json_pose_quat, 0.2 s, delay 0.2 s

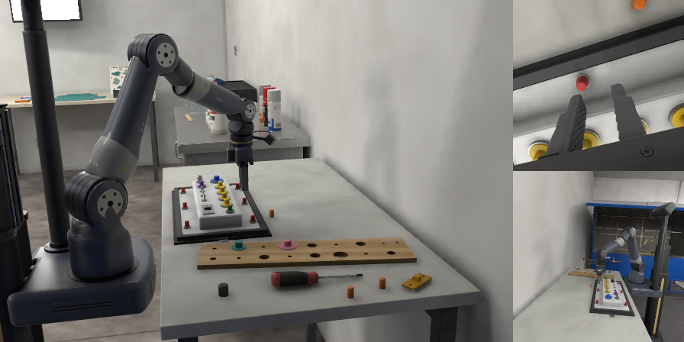R 444 295 84, 1 0 -100, -1 -100 0, 28. Base. Camera 237 -1196 531, 16 95 -26, 99 -17 -3
{"arm": {"position": [0.444, 0.295, 0.084], "rotation": [0.002, 1.000, -0.006, 0.005], "gripper": 0.028}, "base": [0.000, 0.000, 0.000]}

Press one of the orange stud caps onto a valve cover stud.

{"arm": {"position": [0.507, 0.233, 0.059], "rotation": [0.000, 1.000, -0.010, -0.002]}}
